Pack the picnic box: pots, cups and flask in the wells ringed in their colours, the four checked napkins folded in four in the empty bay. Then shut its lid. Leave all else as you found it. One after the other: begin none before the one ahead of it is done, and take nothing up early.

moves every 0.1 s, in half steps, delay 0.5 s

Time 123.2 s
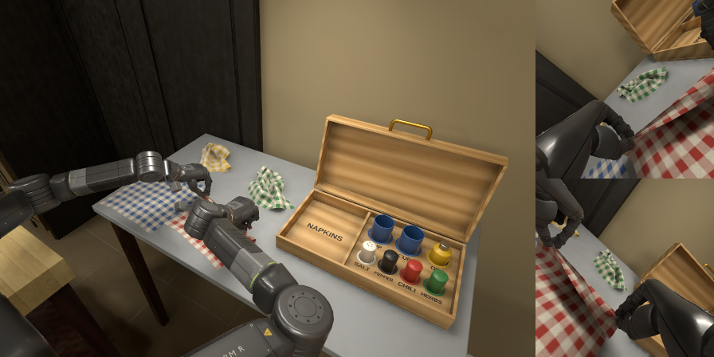C538 R482661402521595523546470583000t515536625i523547625m506548626r490543556l478542551e513623309 L446664442517597517425524438000t516464625i523451625m508451626r490457556l478458551e344630400

R474518470508504494500e490442529 L475516477509502491500
R478522473509504496500e483446533 L478518477510502493500
R479526475507504496500e477456536 L480524478510502493500
R482526478506504495500e473464536 L485524483509500491500
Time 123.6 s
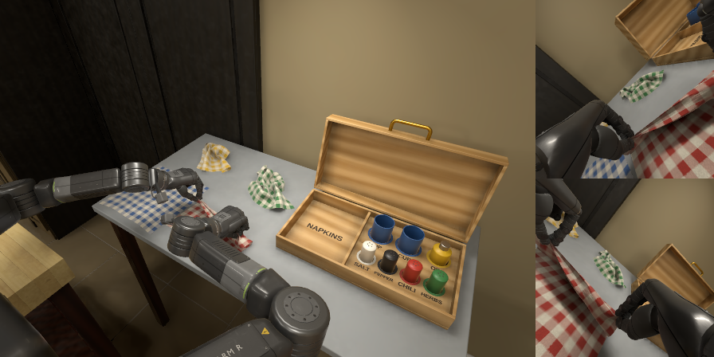C538 R476663396526592528548463579000t515536625i523547625m506548626r490543556l478542551e512624310 L441664436523594524427533440000t516464625i523451625m508451626r490457556l478458551e335632398

R486526480505504496500e471474532 L488522488507500492500
R490520485504502498500e477486522 L491516491506502495500
R495514489502502499500e482490518 L494512492505502497500
R496510491501502497500e488496512 L497508495505500497500
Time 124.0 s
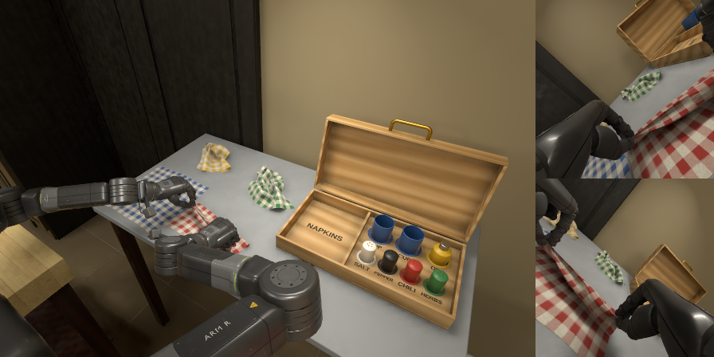C538 R471667390531589533549456575000t515536625i523548625m506548626r490543556l478542551e510613316 L436668432529591530428541444000t516464625i523451625m508451626r490457556l478458551e327635394

R496510493e489500510 L497508495
R497506495502500499500e494500505 L498504496502500499500
Re497496504
hold
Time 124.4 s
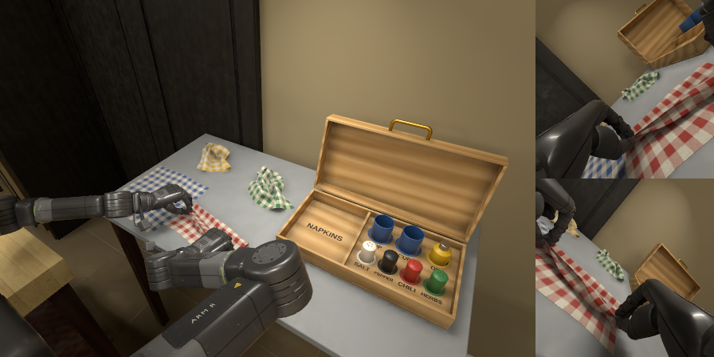C538 R468672387533587536550452572000t515536625i523548625m506548626r490543556l478542551e505608322 L433672430534588534430548447000t516464625i523451625m508451626r490457556l478458551e322640390

hold
hold
hold
hold
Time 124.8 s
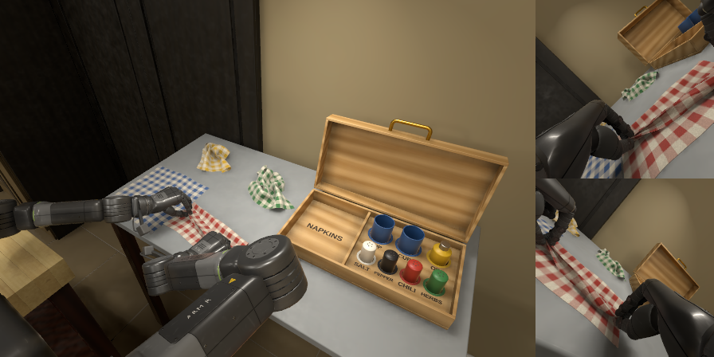C538 R468674387535587536549450571000t515536625i523548625m506548626r490543556l478542551e503607324 L433674429535587536430549448000t516464625i523451625m508451626r490457556l478458551e321641388

Rt502520493i498494497m500493495r500500501 Lt501484494i499504498m498506496r500500501l500501501
Rt501506497i501506501m501505498r500498504l501499504 Lt500496498i501494501m499494499r500500503l500500503
Rt500493499i501517501m500513498r500498508l501498507 Lt499508499i501484500m500481501r500502508l501502504
Rt500488500i502520502m500517500r500498508 Lt499513500i501482500m499485499r500502505l501502507
Rt500486501i500517500m499518501l500499504 Lt499514501i500485500m499486500r500501503
Rt500492500i500510499m500511501 Lt500507500i500493500r500500502l500501504
Ri499504499r500500501l500500502
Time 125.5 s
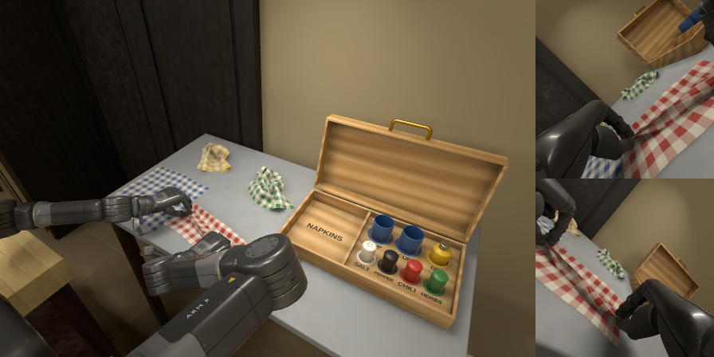C538 R468674387535587536549450571000t515536625i523548625m506548626r490543556l478542551e503607324 L433674429534587536430549448000t516464625i523450625m507451626r490457556l478458551e321641388

Ri500501499m500501500r500500501 Lr500500502
Lr500500502
Rm500499500
hold
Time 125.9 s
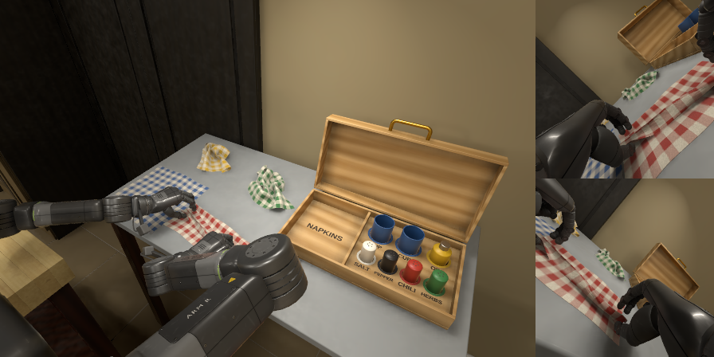C538 R468674387535587536549450571024t515527624i524566627m507565625r490540565l479539558e503607324 L433674429534587536430549448025t515473625i524433626m506434625r490459562l479461558e321641388

Rt500501500
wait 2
R497490495 L498492496
R496484493e495478504 L497486495
R496478493e492470506 L496480493
R496476493e494468505 L496480491
R498476492498498501500e500470500 L494480492
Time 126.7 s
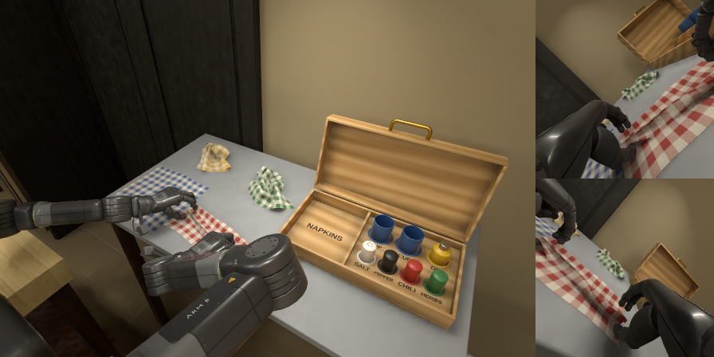C538 R468674387535587536549450571030t515524624i524569625m506569625r490540566l479539560e503607324 L433674429534587536430549448030t515476624i524431626m506431626r490459566l478461559e321641388

R501476493496498502500e507478492 L492480493
R507472496494494505500e517474480 L494474496499500503500
R515472499492492506500 L493472499495502504500
R525476501488488508500 L492474506491502509500
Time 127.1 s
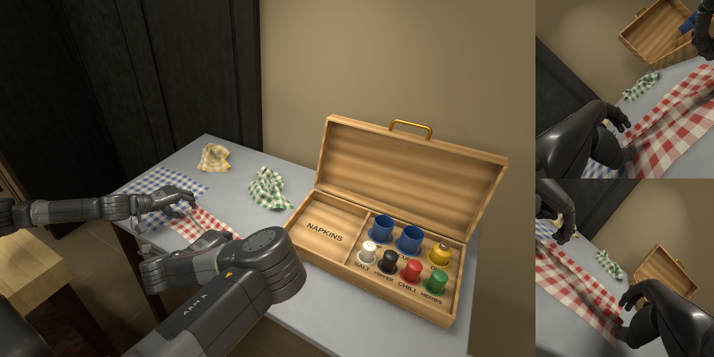C538 R467671386535587536549450571029t515525624i524569625m506569625r490540566l479539560e502603325 L432672429535587536430549448030t515476624i524431626m506430626r490459566l478461559e320640389

R529478504487486509500 L491472513490502512500
R531478505485486510500 L493474517488502512500
R531478505485488510500e536480451 L492478520486504513500
R529478506485486510500e533486453 L492476520487504515500
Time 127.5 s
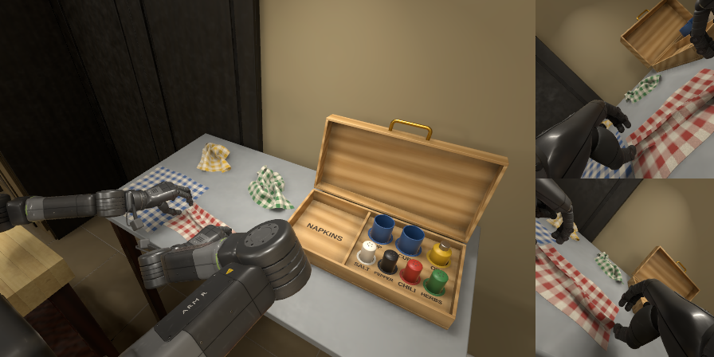C538 R468666385532588534548454574029t515525624i524569625m506569625r490540566l479539560e503597323 L431667428534587535430548448030t515476624i524431626m506430626r490459566l478461559e319638389

R529480504485486510500 L492476520487504515500
R529478504487486509500 L492476520486502513500
R529478506487486509500 L492476520486502513500
R529480506485486510500 L492478520486504513500
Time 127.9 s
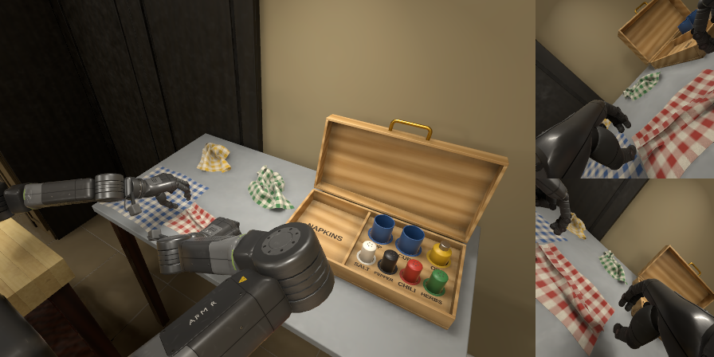C538 R473662386523593527543465583029t515525624i524569625m506569625r490540566l479539560e510590315 L429663431527592528425538445030t515476624i524431626m506430626r490459566l478461559e319631392

R529480506485488510500 L494478519486504513500
R529480504487486509500 L493478521487502515500
R529478504487486509500 L492478520487502515500
R529480504487488509500 L493478517488502512500
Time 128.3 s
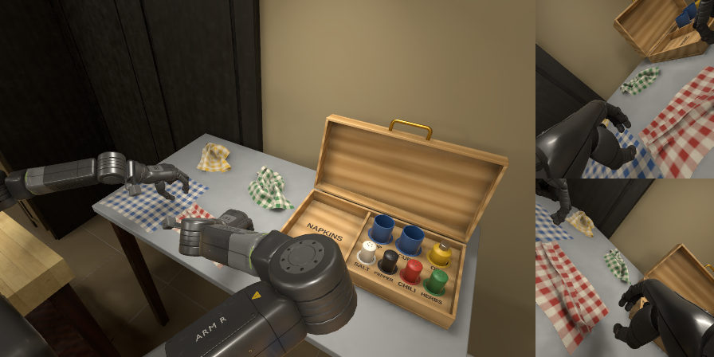C538 R479658387515597519537477590029t515525624i524569625m506569625r490540566l479539560e516587306 L426659435518597518421525444030t515476624i524431626m506430626r490459566l478461559e321624396

R525482506487488509500 L495480516490502512500
R520486504490490507500 L495484512493502508500
R514488502494494505500 L496488506495502504500
L498492501497502504500
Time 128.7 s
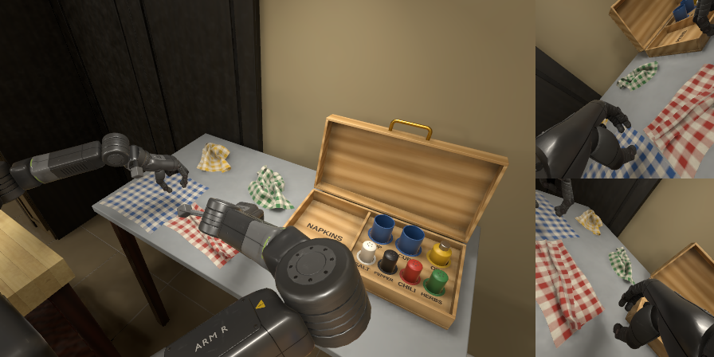C538 R485655388507599509528489595029t515525624i524569625m506569625r490540566l479539560e518582300 L424655440508599508418511444030t515476624i524431626m506430626r490459566l478461559e326620398

hold
hold
hold
B504500500
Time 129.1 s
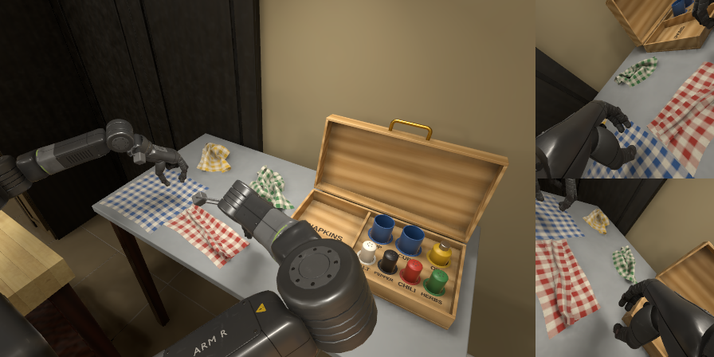C538 R489652390500600501521499598029t515525624i524569625m506569625r490540566l479539560e518579297 L423652443501600501416501445030t515476624i524431626m506430626r490459566l478461559e330617400

B515500500
B528500500
B539500500
B543500499
B540500499
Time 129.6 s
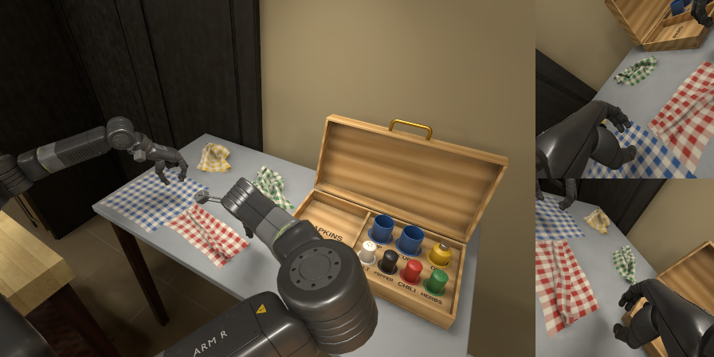C538 R490651390500600500521500598029t515525624i524569625m506569625r490540566l479539560e518579297 L423651443500600500416500446030t515476624i524431626m506430626r490459566l478461559e331616401

B530500500
B515500500
hold
hold
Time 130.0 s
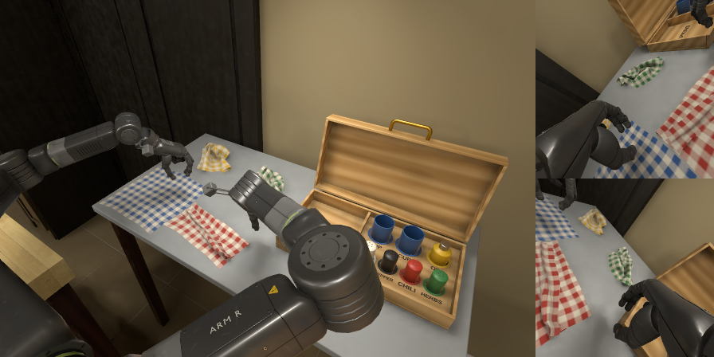C538 R495651398500600500521500598029t515525624i524569625m506569625r490540566l479539560e524580306 L428651451500600500416500446030t515476624i524431626m506430626r490459566l478461559e337616410

hold
hold
hold
hold
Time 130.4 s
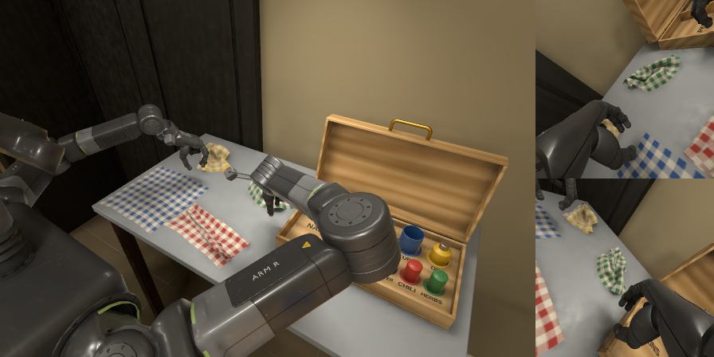C538 R503652411500600499521501598029t515525624i524569625m506569625r490540566l479539560e531579317 L436652464499600499416499446030t515476624i524431626m506430626r490459566l478461559e343616421

L498496496
hold
hold
hold
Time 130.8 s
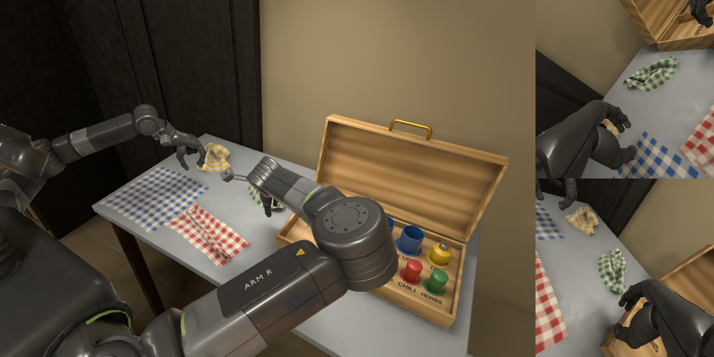C538 R502651409500600500521500598029t515525624i524569625m506569625r490540566l479539560e531579317 L435651462500600500416500446030t515476624i524431626m506430626r490459566l478461559e344616421

hold
R497500499499502503500
R487500497500504509500
R477502498501506515500
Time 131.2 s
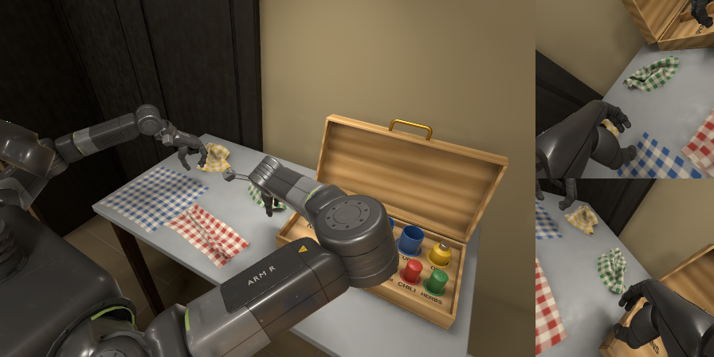C538 R502651409500600500521500598029t515525624i524569625m506569625r490540566l479539560e531579317 L435651463500600500416500446030t515476624i524431626m506430626r490459566l478461559e344616421

R466502499499510525500
R458502501498514532500e501512506
R448502503498518541500e500514509
R439500503497520548500e500514509
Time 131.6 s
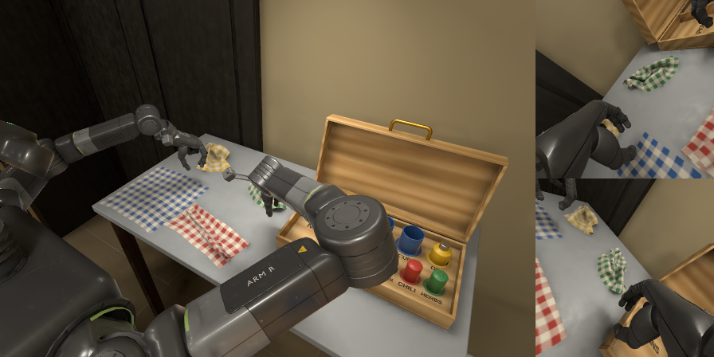C538 R502651409499600500521500598029t515525624i524569625m506569625r490540566l479539560e531579317 L436651463500600500416500446030t515476624i524431626m506430626r490459566l478461559e344616421

R431496505494524556500e502520508
R425490506491530563500e503528510
R424482509487534569500e504532509
R424472513486538576500e504530507
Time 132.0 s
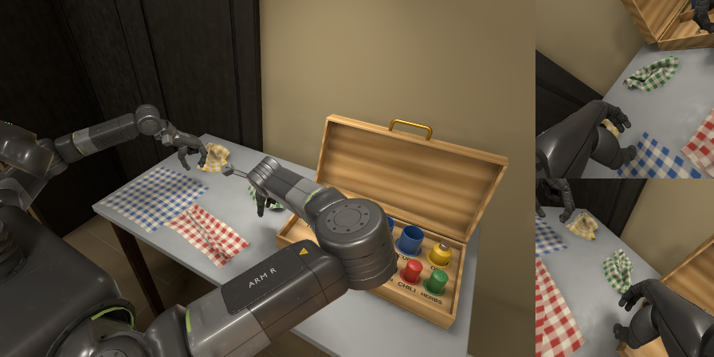C538 R495652410483598500528505596029t515525624i524569625m506569625r490540566l479539560e531582318 L435651463500600500416500446030t515476624i524431626m506430626r490459566l478461559e344616421

R424466518481542583500e500534513
R430458521475544586500e501536511
R439448526470546593500e501542511
R452442528466548597500e502548508
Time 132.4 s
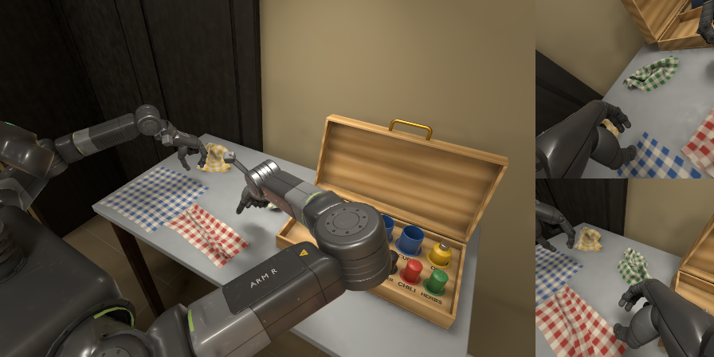C538 R479651411446584502539523589029t515525624i524569625m506569625r490540566l479539560e531586320 L435651463500600500416500446030t515476624i524431626m506430626r490459566l478461559e344617421

R466442535461550602500e500548509
R484442539454552605500
R499450543449550608500
R515460544443550611500
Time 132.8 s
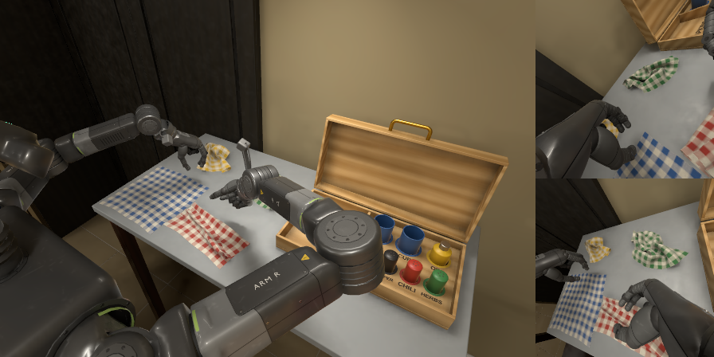C538 R462643416411543515540558571029t515525624i524569625m506569625r490540566l479539560e531592322 L435651463500600500416500446030t515476624i524431626m506430626r490459566l478461559e344616421

R530472543439548615500
R543488541437546616500
R550506538434546620500
R552522532431544621500
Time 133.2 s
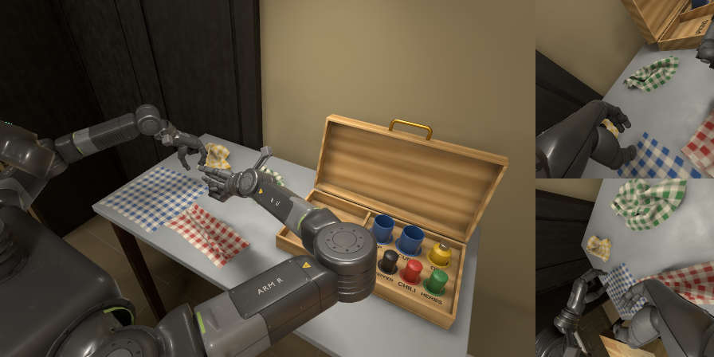C538 R454629425413483547503592539029t515525624i524569625m506569625r490540566l479539560e531601324 L435651463500600500416500446030t515476624i524431626m506430626r490459566l478461559e344617421

R551536526431540621500
R552516519438540613500
R551484513447540600500e499506498
R542466504451536591500e502492499
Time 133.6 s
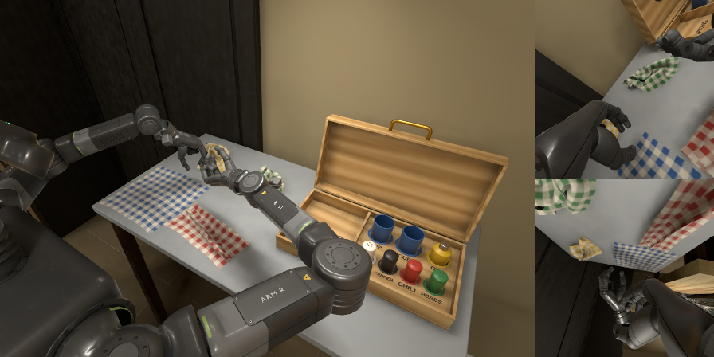C538 R462622436464460584437577509029t515525624i524569625m506569625r490540566l479539560e530612325 L435651463500600500416500446030t515476624i524431626m506430626r490459566l478461559e344617421

R530474494451532587500
R525486488452530575500
R522500480451528560500e504486498
R514514471451524551500e502494499
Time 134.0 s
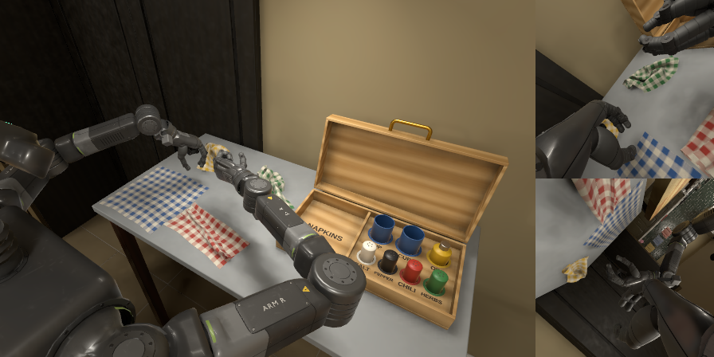C538 R475629443514500599401507514029t515525624i524569625m506569625r490540566l479539560e529621324 L435651463500600500416500446030t515476624i524431626m506430626r490459566l478461559e344617421

R502516463451518546500e502494499
R492514457452514542500e502490499
R484510450452510537500e502488499
R478508446454508534500e502488499
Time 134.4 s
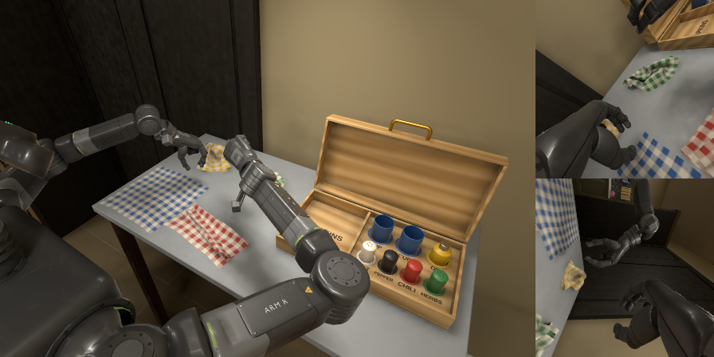C538 R482626443523547585420459544029t515525624i524569625m506569625r490540566l479539560e530617324 L435651463500600500416500446030t515476624i524431626m506430626r490459566l478461559e344616421

R475506445457504530500e502490499
R481524444459496516500e502496499
R492546444462484499500e500506500
R499556445466476490500e498514501
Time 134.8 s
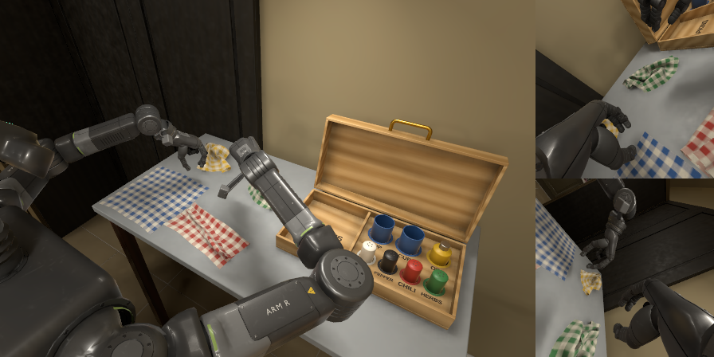C538 R483631435512580559443456570029t515525624i524569625m506569625r490540566l479539560e530616324 L435651463500600500416500446030t515476624i524431626m506430626r490459566l478461559e344616421

R499550449472472489500e496514502
R498540452476474492500e496512502
R497530457479478495500
R497524463485482496500
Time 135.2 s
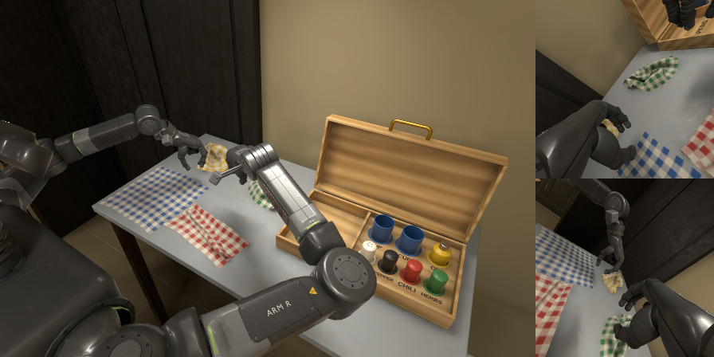C538 R478635423496595531453471583029t515525624i524569625m506569625r490540566l479539560e531614323 L435651463500600500416500446030t515476624i524431626m506430626r490459566l478461559e344616421

R497518472489484496500
R499510480493490499500
R499502489496494500500
hold
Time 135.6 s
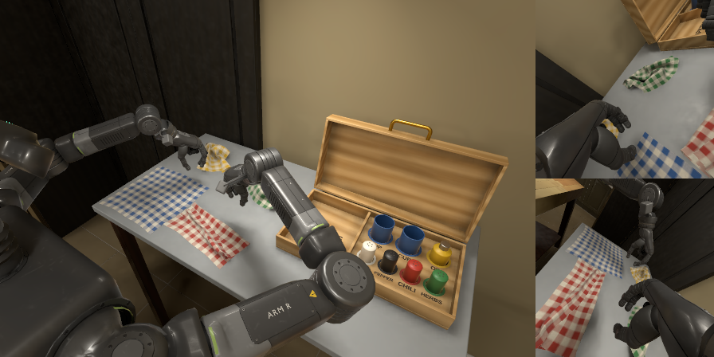C538 R478646412499600510437492577029t515525624i524569625m506569625r490540566l479539560e531617323 L436651463500600500416500446030t515476624i524431626m506430626r490459566l478461559e344616421

hold
hold
R501500497t500496500i500504500m500504500 L500498496500504500500t500504500i500497500m500497500
R501504497 L501500493500508500500
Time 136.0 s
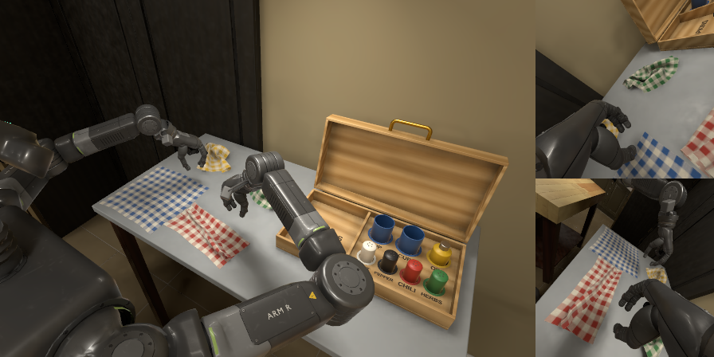C538 R477650406500600501428499570029t515525624i524569625m506569625r490540566l479539560e531618323 L435651463500600500416500446030t515476624i524431626m506430626r490459566l478461559e344616421

R501508497i500503500 L503502487500514500500t500503500
R499510498 L504504485500520500500
R499514498 L505508479500526500500
R499518498 L505510475500530500500
R501522497 L505510475500534500500
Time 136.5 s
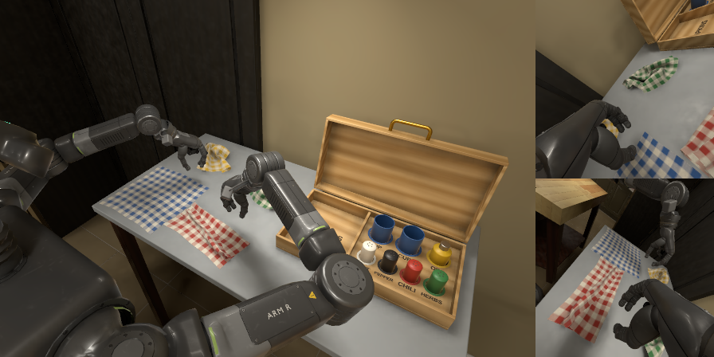C538 R477650405500600500428500569031t515524624i524570625m506570625r490540566l479539560e531618323 L435651463500600500415500447031t515476624i524430626m506430626r490459566l478461559e344616421

R501524497 L505510475500536500500
R501528497 L506510472500536500500
R501532497 L506510472500536500500
R501534497 L506510472500536500500
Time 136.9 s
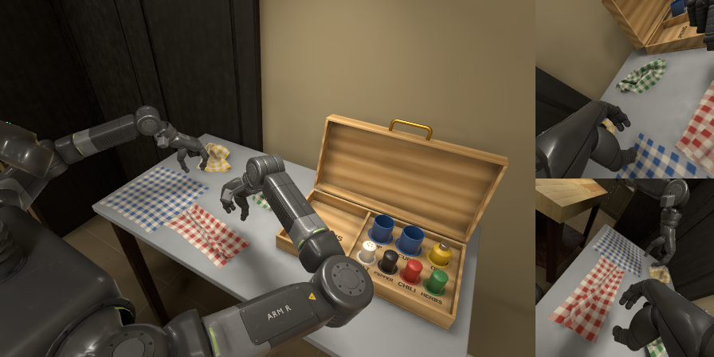C538 R477653405500600500428500569037t515521624i524573625m506573625r490540566l479539560e530619322 L436653460500600500409500459036t515479624i524428626m506428626r490459566l478461559e343617421

R499536498 L506512472500536500500
R499536498 L506512472500536500500
R499532498 L505512473500536500500
R501528497 L505510475500536500500
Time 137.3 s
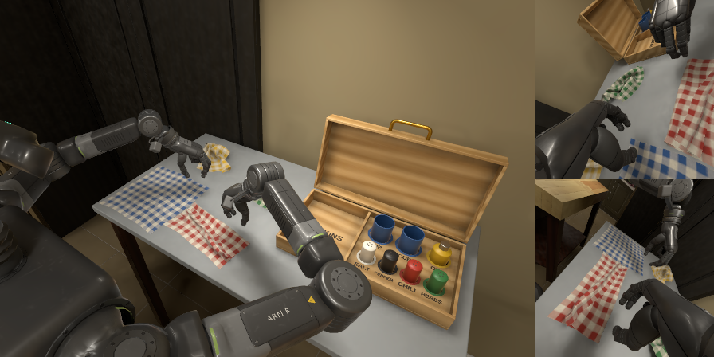C538 R477658405500600500428500569037t515521624i524573625m506573625r490540566l479539560e530622322 L437655455500600500401500483036t515479624i524428626m506428626r490459566l478461559e344620420

R501524497 L507510474500536500500
R501520497 L507510474500536500500e521502503
R499518498 L506512472500536500500
R499514498 L505512473500536500500
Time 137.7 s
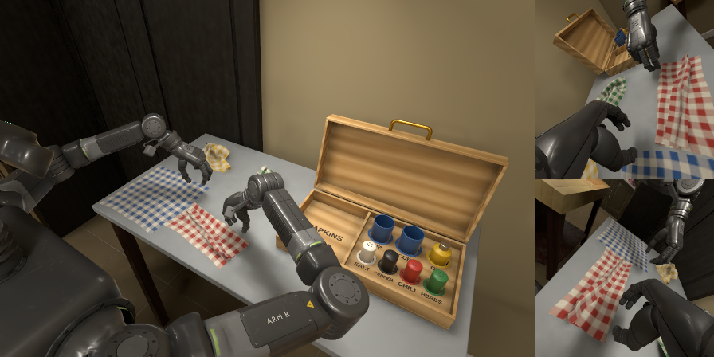C538 R477666405500600500428500569037t515521624i524573625m506573625r490540566l479539560e529626321 L439658450500600500400500510036t515479624i524428626m506428626r490459566l478461559e347622421

R501510497 L505512473498536501500
R501506497 L505512475500534500500
R501506497 L505518475500534500500
R498506496 L504534480500526500500
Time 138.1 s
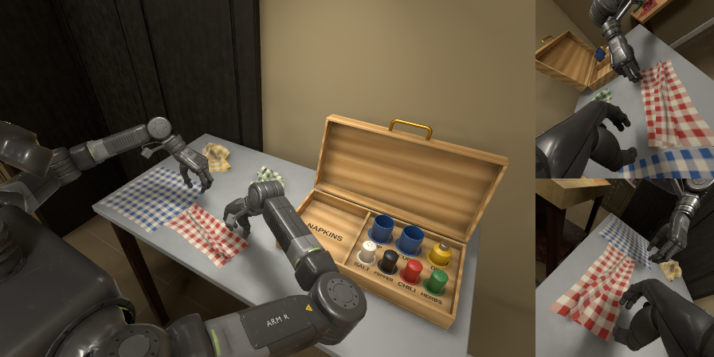C538 R477672405500600500428500569037t515521624i524573625m506573625r490540566l479539560e529629320 L440661445500600500407500535036t515479624i524428626m506428626r490459566l478461559e351623421

R498504496 L504546485500518500500
R499504498 L500546491
R499504498 L500534496
R499504498 L499522498
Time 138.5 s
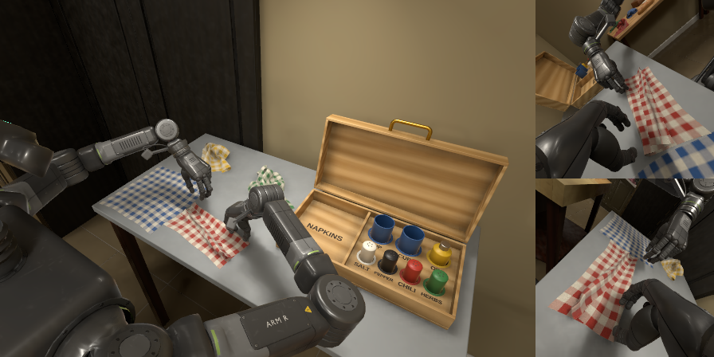C538 R477675405500600500428500569037t515521624i524573625m506573625r490540566l479539560e528630320 L441664440500600500419500558036t515479624i524428626m506428626r490459566l478461559e356625421

R499502498 L499516498
R501504497 L499512498
R501504497 L500510500
Rt500500501
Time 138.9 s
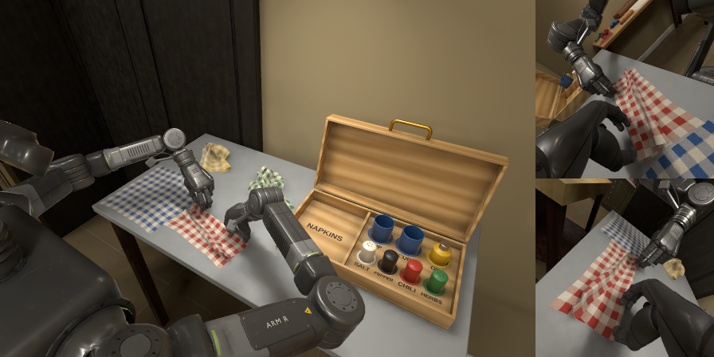C538 R477676405500600500428500569037t515521624i524573625m506573625r490540566l479539560e528631320 L442673437500600500428500569036t515479624i524428626m506428626r490459566l478461559e359629421

Li499499500
Rt501504500i500498500m500498500r500500499l500500499
Rt501507499i499496500m500496499r500500497l501500497 L499506498m501499500
Rt500506499 Li500499500
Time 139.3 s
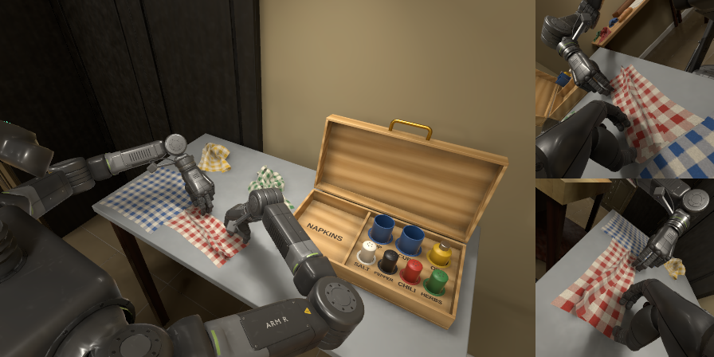C538 R477677405500600500428500569037t515521624i524573625m506573625r490540566l479539560e528631320 L442677437500600500428500569036t515479624i524428626m506428626r490459566l478461559e359631420

Rt500503500i500498500m500498500r500500497l501500497
Rr500500497l500500498 Li500498500
Ri500498500r500501498l500501498
Rt500502500i500497500m500498500r500501500 Lt499496500i500504500m500505500
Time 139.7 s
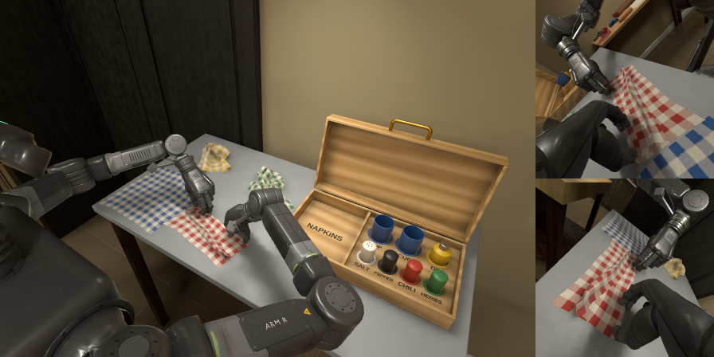C538 R477677405500600500428500569035t515522624i524572625m506572625r490540565l478539559e528631320 L442677437500600500428500569036t515479624i524428625m506428625r490459566l478461559e360631420

Rt500507498i499494499m500495499r500501499
Rt501512497i499492498m500493498r500501498l500500498 Lt500496500m500505500
Rt501511497i499492498 Lt500496500i500505500m499506500
R501504497m500496499r500501497l500501498 Lt500496500i500505500
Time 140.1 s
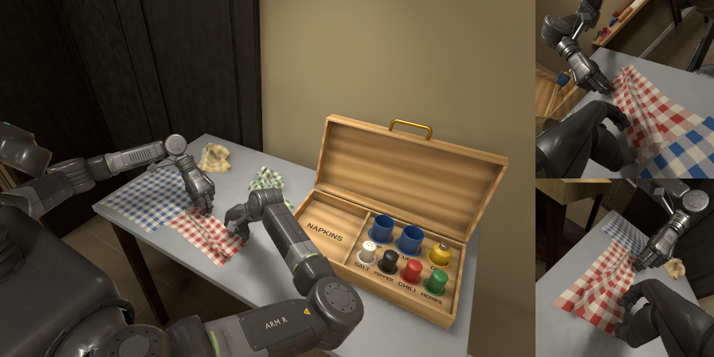C538 R477677405500600500428500569028t515526624i524571625m506569625r490540562l479539556e528631320 L442677437500600500428500569037t515479624i524427625m507427625r490459566l478461559e359631420

Rt500504500i500495500l500501498 Lt500496500i500505500m500506499
Ri500495499m500498500r500501497 Lt500496500i500506500m500501499
Rt500502500i500495499m500498500l500501498 Lt500496500
Rt500503499i500494499m500497500 Lt500496500i500501499
